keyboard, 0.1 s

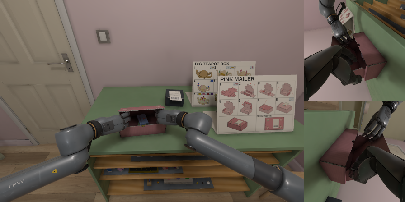R 50 423 484, -12 46 88, -99 -11 -8, 0, tips 17 30 123, 23 43 122, 6 47 124, -14 64 120. L -156 405 419, -13 50 86, -98 8 -19, 46, tips 17 -16 124, 26 -78 125, 6 -78 124, -17 -94 121. Base. Camera 1320, 0 57 82, 100 0 0

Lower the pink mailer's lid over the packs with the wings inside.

L> a16 r3 s3 k3 q1 l1 ring 0 2 0
